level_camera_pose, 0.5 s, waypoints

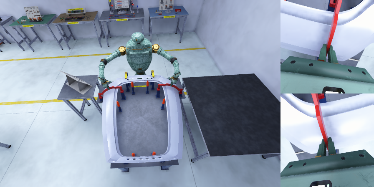R -485 1228 1022, 19 98 0, 3 -1 -100, 8. L 371 1228 1057, -21 98 -2, -5 1 100, 8. Base. Camera 1481, -3 80 60, 100 4 0
R379807506519598500503499400008 L593807514479598498495501600008 B500500500

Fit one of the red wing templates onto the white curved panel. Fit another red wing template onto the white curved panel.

R379808506519598500503500400000 L593808515480598498495501600000
